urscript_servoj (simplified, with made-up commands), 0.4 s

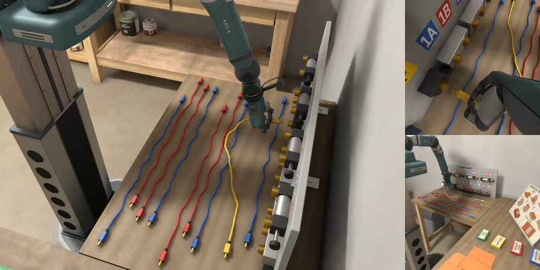R joints -14 82 75 7 123, 649 172 55, 40 62 -67, -7 -71 -70, 0, tips 18 37 106, 19 54 108, 6 45 62. Torso joints 937. Base. Camera 694 -741 874, -21 67 -71, 95 30 0
servoj([-0.2514, 1.4265, 1.3072, 0.1172, 2.1505])
rq_move(255)
set_thumb([0.018, 0.037, 0.106])
set_index([0.019, 0.054, 0.108])
set_middle([0.006, 0.045, 0.062])
set_torso([0.937])
set_base([0.000, 0.000, 0.0000])

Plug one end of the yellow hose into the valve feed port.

servoj([-0.2504, 1.4281, 1.3018, 0.1205, 2.1514])
set_thumb([0.019, 0.049, 0.099])
set_index([0.021, 0.042, 0.101])
set_middle([0.006, 0.046, 0.062])
set_base([0.000, 0.000, 0.0002])
